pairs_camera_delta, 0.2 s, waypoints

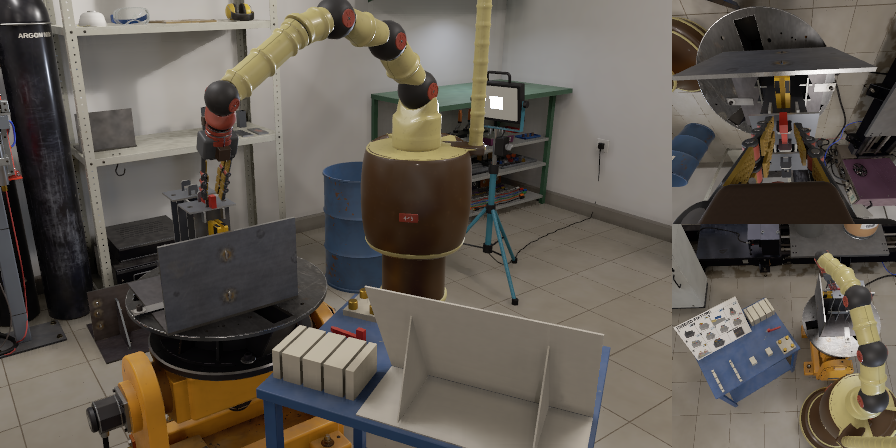R -324 -88 1640, -20 75 63, -84 20 -51, 31. Base. Camera 1439, -1 -94 -34

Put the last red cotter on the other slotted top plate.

position x=+3 y=-16 z=-6 rotation rx=+0.1 ry=+0.1 rz=+0.0 | base forward=+0 left=+0 turn_left=+0.0
